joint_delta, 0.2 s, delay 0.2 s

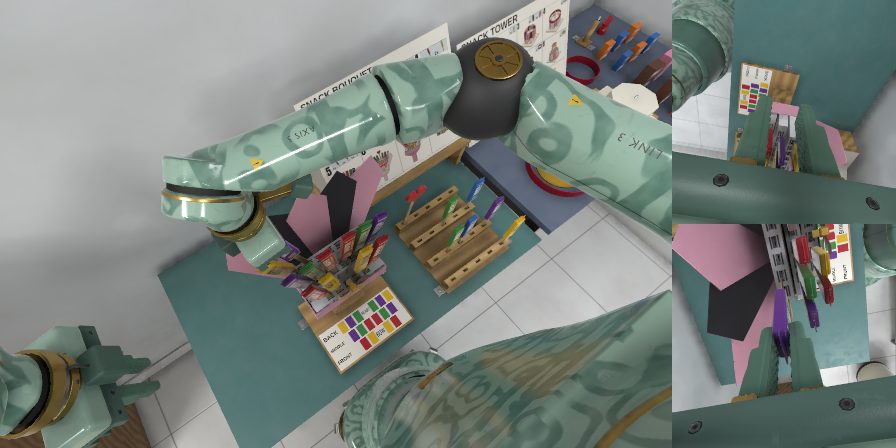R joints 97 -11 -99 66 -120 111 131, 428 86 402, 1 -15 -99, -100 0 -1, 11. L joints 101 76 -96 122 131 -100 -14, 358 313 437, 1 -18 -98, 100 -1 1, 22. Torso joints 496. Base. Camera 190 105 905, 38 -21 -90, -58 -82 -5

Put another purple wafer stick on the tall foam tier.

R473510489509488476512498 B500500500
